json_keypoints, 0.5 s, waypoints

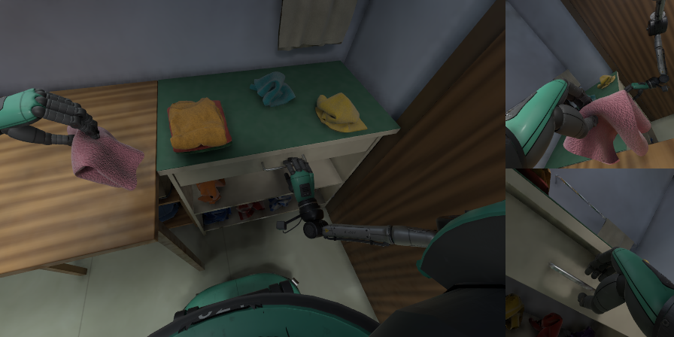R 482 -252 683, 88 0 -47, 47 0 88, 35, tips 15 22 124, 21 72 126, 4 73 125, -12 73 122, -28 75 109. L 469 219 971, 9 -58 -81, -12 80 -59, 7, tips 16 -38 123, 20 -61 125, 5 -58 126, -12 -54 122, -28 -55 109. Base. Head -14 49. Camera 131 -19 1275, 53 -16 -83, -24 -97 3
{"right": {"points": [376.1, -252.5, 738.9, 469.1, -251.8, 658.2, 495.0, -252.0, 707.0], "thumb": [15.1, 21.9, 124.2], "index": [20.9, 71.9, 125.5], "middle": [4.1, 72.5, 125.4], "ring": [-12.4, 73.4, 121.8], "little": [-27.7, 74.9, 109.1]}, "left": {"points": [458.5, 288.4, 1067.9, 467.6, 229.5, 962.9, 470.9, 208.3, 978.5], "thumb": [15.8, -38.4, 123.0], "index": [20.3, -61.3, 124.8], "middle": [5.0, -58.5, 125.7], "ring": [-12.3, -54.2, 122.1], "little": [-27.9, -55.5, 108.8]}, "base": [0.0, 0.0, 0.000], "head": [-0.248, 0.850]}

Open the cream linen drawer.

{"right": {"points": [396.1, -252.0, 729.5, 488.6, -251.7, 648.5, 514.3, -251.7, 695.4], "thumb": [15.2, 22.4, 124.5], "index": [20.9, 70.9, 125.4], "middle": [4.1, 70.4, 124.9], "ring": [-12.4, 71.9, 121.7], "little": [-27.6, 74.7, 109.0]}, "left": {"points": [458.6, 288.5, 1068.0, 468.0, 227.0, 964.9, 470.5, 211.0, 976.6], "thumb": [19.6, -68.9, 107.5], "index": [20.5, -44.0, 117.7], "middle": [5.0, -46.1, 120.2], "ring": [-12.0, -53.8, 121.3], "little": [-27.8, -55.9, 108.8]}}
